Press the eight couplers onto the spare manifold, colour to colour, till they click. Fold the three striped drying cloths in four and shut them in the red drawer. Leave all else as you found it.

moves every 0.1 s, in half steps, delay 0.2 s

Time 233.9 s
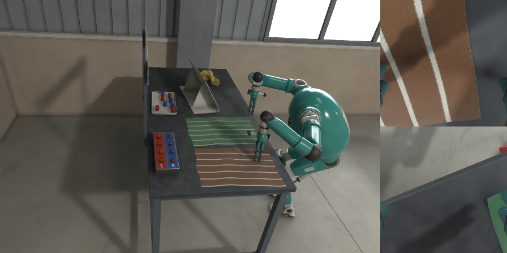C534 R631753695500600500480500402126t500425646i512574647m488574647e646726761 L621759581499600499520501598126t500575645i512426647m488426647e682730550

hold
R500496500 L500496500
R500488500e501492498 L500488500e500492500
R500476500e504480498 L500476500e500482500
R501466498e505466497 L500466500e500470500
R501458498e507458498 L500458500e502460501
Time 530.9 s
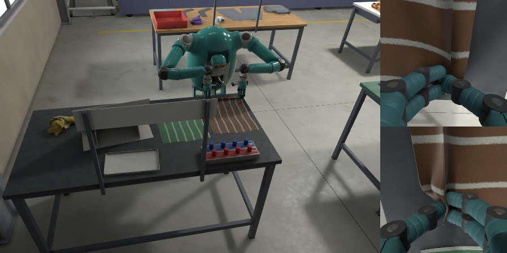C538 R535798708500600500520500402000t500495646i512510647m488510646e461745704 L599797717500600500481500598000t500506645i512494647m488495644e667745747

R498472508 L498472508
R499470506 L500474508
R496472507 L501474506
R497478505 L501478506
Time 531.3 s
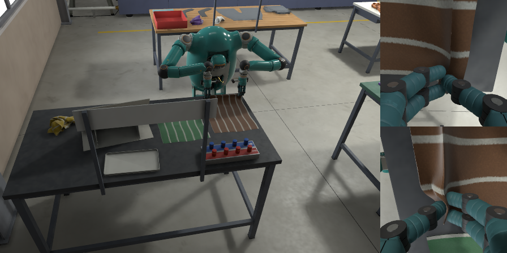C538 R535791709500600500520500402000t500495646i512510647m488510646e461741702 L599791719500600500481500598000t500506645i512494647m488495644e668742746

R497484504 L499486504500498498500
R500492502 L500494502
hold
hold
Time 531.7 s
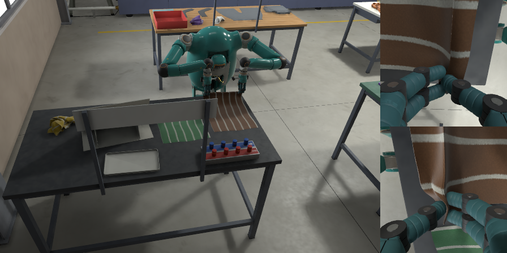C538 R535787710500600500520500402000t500495646i512510647m488510646e461739702 L598787720500600500480500598000t500506645i512494647m488495644e668740746

R498500500
R498498500 L500498500
R497490504 L499490506
R496480507500500502500 L496478511e502476492
R494466511e500464492 L492466517500502500500e502458488
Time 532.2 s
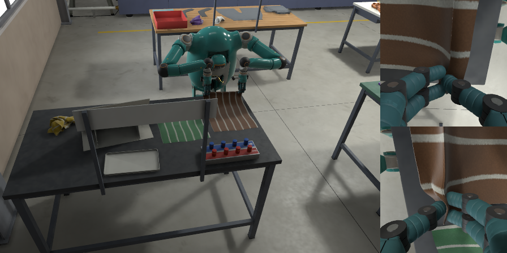C538 R535786710500600500520500402000t500495646i512510647m488510646e461739702 L598786720500600500480500598000t500506645i512494647m488495644e668740745

R493454515e496444491 L490456520e499458485
R491448516e495448493 L487450522e495464487
R491450514 L487450522e495458485
R493450513 L490450520e497446487
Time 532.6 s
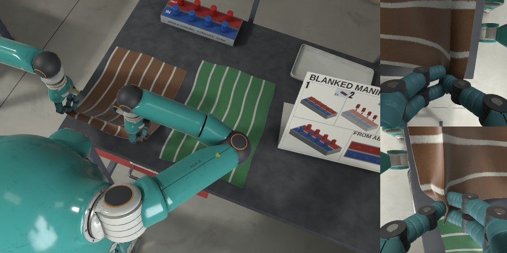C565 R470753362501600500537500593000t500495646i512510647m488510646e538705333 L412753387500600500463500407000t500506645i512494647m488495644e342707411

R499450486498498501500e503452501 L498448479e509450507
R498446490e504438499 L499446486e510458504
R500446494e502444499 L499446492e508462503
R499446498 L499448498e503452501
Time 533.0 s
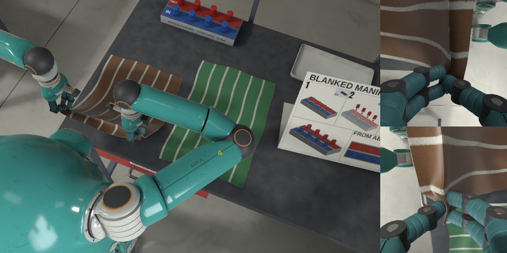C565 R470741359500600500537500593000t500495645i512510647m488510646e539695334 L411741383500600500463500407000t500506645i512494647m488495644e344696412

R501448504 L501448504e499444498
R506454515e497460497 L506454515e499456496
R511466523e499458492 L512466525e501476497
R515478537e499474496 L515478539e504488499
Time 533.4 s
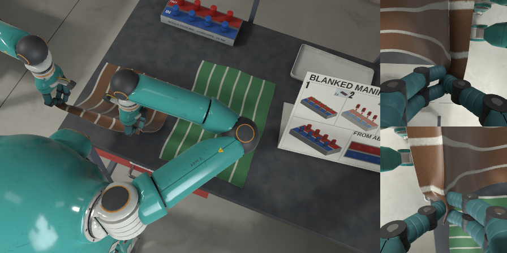C565 R470730360500600500537500593000t500495645i512510647m488510646e539686334 L412730383500600500463500407000t500506645i512494647m488495644e344686412

R518486546 L518488546e504484499
R521490552 L520490550e503478497
R521490552 L522490551e506482498
R520494550e494490507 L521494552
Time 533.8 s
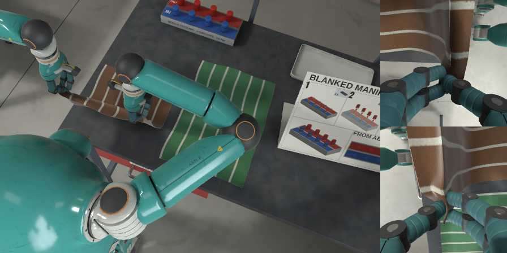C565 R474727369500600499537501593000t500495645i512510647m488510646e538683334 L416726393500600500463500407000t500506645i512494647m488495644e345683412

R520502550e494484507 L520502550
R520508550e494492507 L520510550
R519516548e494504511 L521516548
R518524546e493514514 L520524546
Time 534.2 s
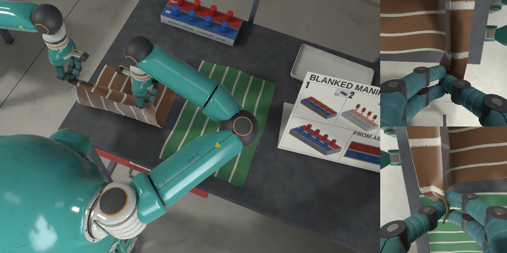C565 R479727380500600499537501593000t500495645i512510647m488510646e536681335 L420727404500600500463500407000t500506645i512494647m488495644e347683412

R518526546 L518528546
R517524547 L518526546
R518530546 L518530546
R518530546 L520530546
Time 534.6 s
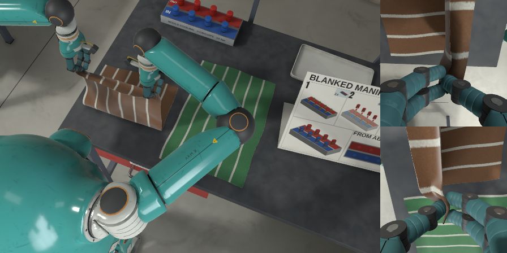C565 R483732391501600499537500593000t500495645i512510647m488510646e535684339 L424732414499600500463500407000t500506645i512494647m488495644e351686413

R518526545 L518526545499500498500
R514520535500500500500 L514520535
R510514526 L510514526
R505508513 L505508513
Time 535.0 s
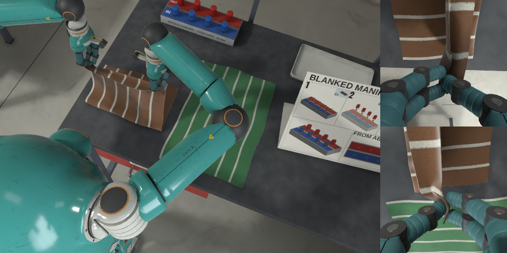C565 R487737400501600499537501593000t500495645i512510647m488510646e532688342 L428738423500600499463499407000t500506645i512494647m488495644e354690414

R501504504 L501504504
hold
hold
hold
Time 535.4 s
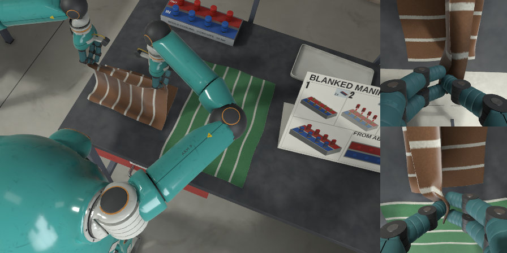C565 R487739402501600499537500593000t500495645i512510647m488510646e532688343 L429739425500600499463500407000t500506645i512494647m488495644e355690414

hold
hold
hold
hold
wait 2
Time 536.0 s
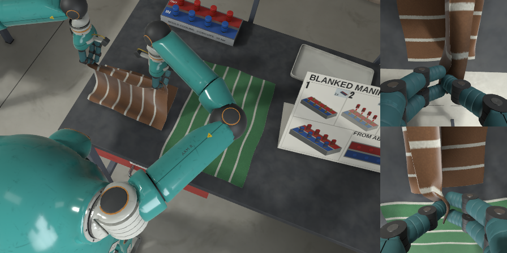C565 R487739401501600499537500593000t500495645i512510647m488510646e532688343 L429739425500600499463500407000t500506645i512494647m488496644e355690414

hold
hold
hold
hold
hold
hold
hold
hold
hold
hold
hold
hold
hold
hold
Lt500474483
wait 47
R496496491 L496496491
R490492480 L492492480
R486488469 L486488469
R481486462501502502500 L483486462501500502500
R479486459 L479486459
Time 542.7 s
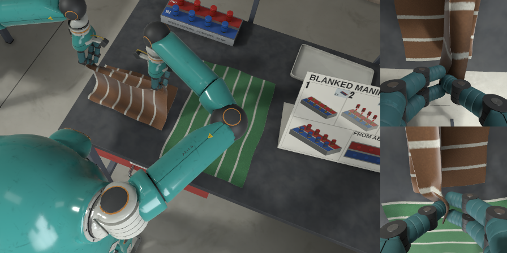C565 R486737399501600499537500593000t500495645i512510647m488510646e533688341 L428737422500600500463500407000t500506645i512494647m488496644e353690414

R481486458 L480486456
R480490456500500500500 L480490456500500500500
R480492456e509488486 L480492456
R482498455e509490486 L480498456
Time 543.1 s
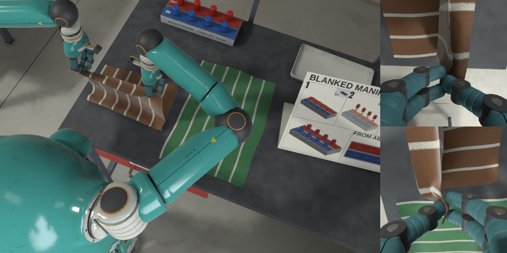C565 R482734390500600500538500593000t500495645i512510647m488510646e535686338 L423734413500600500463500407000t500505645i512494647m488496644e349688413

R482502455 L482502455
R483506457 L483504457
R485506461500500500500 L485504461
R490510474 L489510472
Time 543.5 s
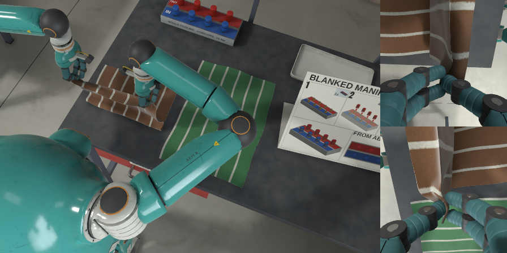C565 R477734380500600500538500593000t500495645i512510647m488510646e537685335 L419734403500600500463500407000t500505645i512494647m488496644e346688412

R496518489 L496518489
R504526509 L504526509
R510530524 L510530524
R513530533 L513530533
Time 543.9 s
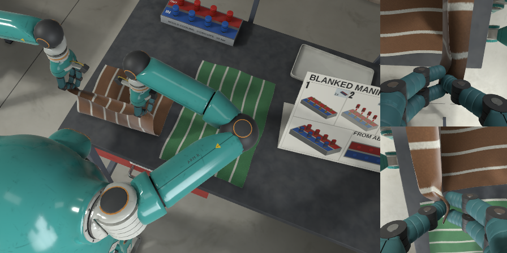C565 R476737376500600500538500593000t500495645i512510647m488510646e538687335 L418737399500600500463500407000t500505645i512494647m488496644e345689412

R514528535 L514530535
R515528537 L517528536e510510503
R515528539 L517526538e512508502
R515526539 L515526539
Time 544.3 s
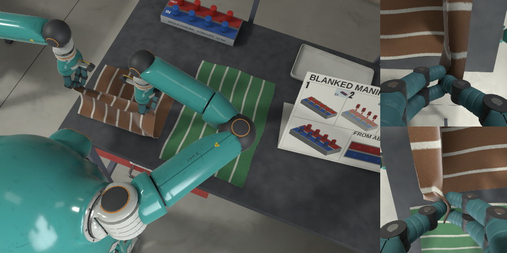C565 R478744383500600500538500593000t500495645i512510647m488510646e537691337 L420744406500600500463500407000t500505645i512494647m488496644e347693413

R515526539 L515528539
R515528539 L515528537
R515526537 L515526537
R515526537 L515528537
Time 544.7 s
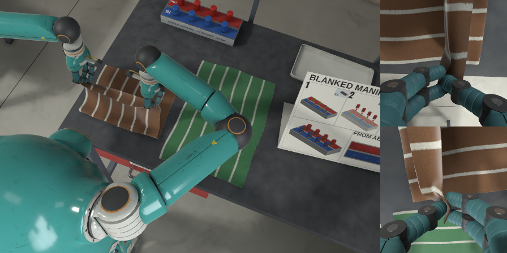C565 R482750391500600500538500593000t500495645i512510647m488510646e535694339 L424750414499600500462500407000t500505645i512494647m488496644e350696413

R513528538 L515528537
R513530538 L515530537
R513528538 L515530537
R512530536501500502500 L513530538
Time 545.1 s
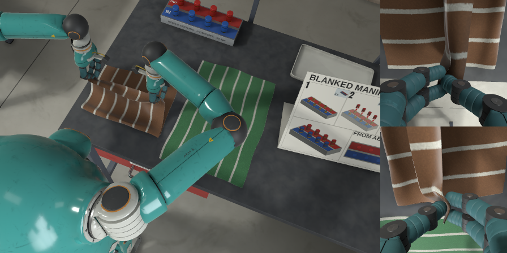C565 R485756399500600500537500593000t500495645i512510647m488510646e532698342 L427756423499600500462500407000t500505645i512494647m488496644e354699414

R512528536 L514528535
R511524528 L511522528
R508516520 L508516520
R504508509 L503508512
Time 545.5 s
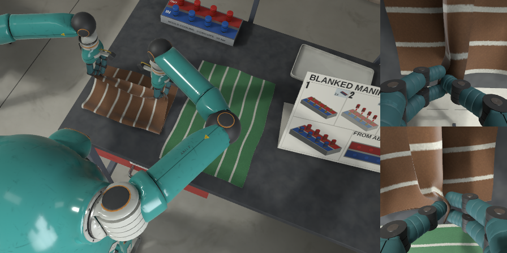C565 R488762407499600500538500593000t500495645i512510647m488510646e529701345 L430762430499600500462499407000t500505645i512494647m488496644e358702414

R501502504
hold
hold
hold
